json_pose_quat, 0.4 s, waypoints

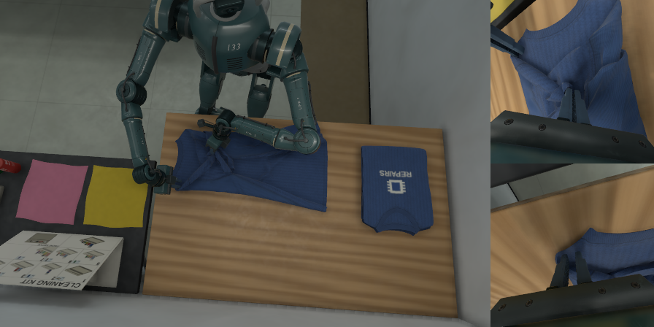R 578 -31 797, -11 36 -92, -95 -30 0, 14. L 396 58 825, 40 -20 -90, -89 18 -43, 3. Base. Camera 646 311 2018, -20 -9 -98, -36 93 -1
{"right": {"position": [0.578, -0.031, 0.797], "rotation": [0.116, -0.790, 0.581, 0.155], "gripper": 0.014}, "left": {"position": [0.396, 0.058, 0.825], "rotation": [0.097, -0.608, 0.761, -0.206], "gripper": 0.003}, "base": [0.000, 0.000, 0.000]}

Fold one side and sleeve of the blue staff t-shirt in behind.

{"right": {"position": [0.578, -0.031, 0.794], "rotation": [0.115, -0.790, 0.582, 0.155]}, "left": {"position": [0.409, 0.063, 0.858], "rotation": [0.163, -0.594, 0.740, -0.271], "gripper": 0.000}}
